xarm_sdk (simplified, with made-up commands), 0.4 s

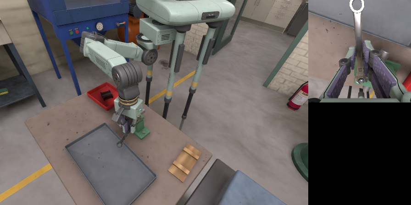R 534 442 104, -1 2 -100, 56 -83 -2, 14. Base. Camera 688 808 620, -42 -60 -69, -86 51 8
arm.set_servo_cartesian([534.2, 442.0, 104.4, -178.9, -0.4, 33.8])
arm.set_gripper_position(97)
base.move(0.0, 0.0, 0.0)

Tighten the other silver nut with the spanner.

arm.set_servo_cartesian([546.5, 417.5, 104.4, -180.1, 0.1, 16.9])
arm.set_gripper_position(0)
base.move(0.0, -0.1, 0.0)
